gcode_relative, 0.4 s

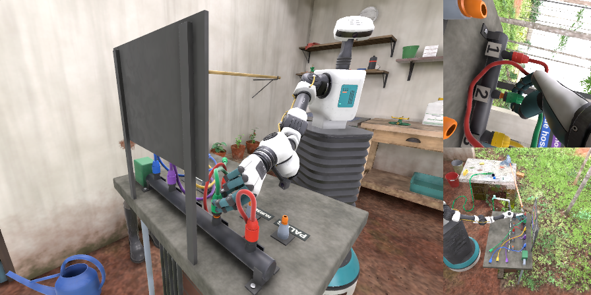R 606 -703 107, -1 -88 -48, 99 -6 10, 18, tips 13 31 124, 23 65 126, 6 63 125, -10 43 56, -22 41 51. Base. Camera 1010 -754 358, -95 13 -29, 13 99 2

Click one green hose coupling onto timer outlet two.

G91 G1 X-3.8 Y-0.5 Z-15.6 A-0.4 B-3.6 C0.0 S3.4
